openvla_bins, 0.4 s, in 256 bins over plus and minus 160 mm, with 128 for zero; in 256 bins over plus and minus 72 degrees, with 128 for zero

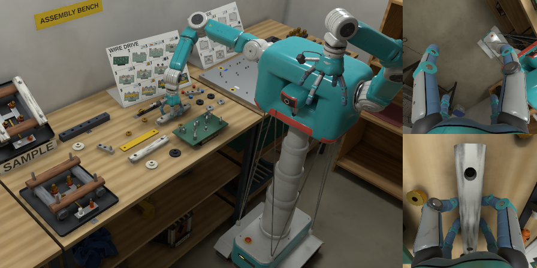R -144 -96 2091, -6 78 62, -6 -63 78, 48, tips 0 -30 122, 31 0 122, 0 31 123, -30 0 122. L 359 -125 1272, -7 79 61, -73 -46 51, 126, tips 0 73 123, 73 0 123, 0 -73 123, -73 0 123. Base. Camera 1240, 6 -79 -62

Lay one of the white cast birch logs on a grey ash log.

130 101 105 128 127 127 66 128 128 128 127 128 127 128 128 128 129 128 127 128 128 128 128 128 128 255 128 128 128 128 128 128 128 128 128 128 128 128 128 128 128
